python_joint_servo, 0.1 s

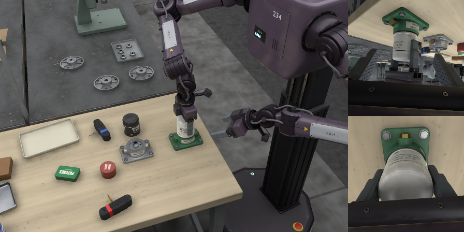R joints 67 37 -97 107 -75 -24 164, 370 -120 877, 0 0 -100, 10 99 0, 67. L joints -12 53 -55 131 1 -27 20, 290 -2 932, 46 -67 -59, 83 57 0, 88. Torso joints 831. Base. Camera 859 813 1859, -32 -68 -66, -89 45 -3
right.servo_j([1.171, 0.645, -1.691, 1.865, -1.312, -0.413, 2.858])
right.gripper.move(0.067)
left.servo_j([-0.207, 0.919, -0.959, 2.289, 0.017, -0.475, 0.351])
left.gripper.move(0.088)
torso.move(0.831)
base.move(0.000, 0.000, 0.000)

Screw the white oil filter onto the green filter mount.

right.servo_j([1.171, 0.643, -1.690, 1.863, -1.312, -0.412, 2.858])
right.gripper.move(0.082)
left.servo_j([-0.207, 0.919, -0.958, 2.288, 0.017, -0.475, 0.352])
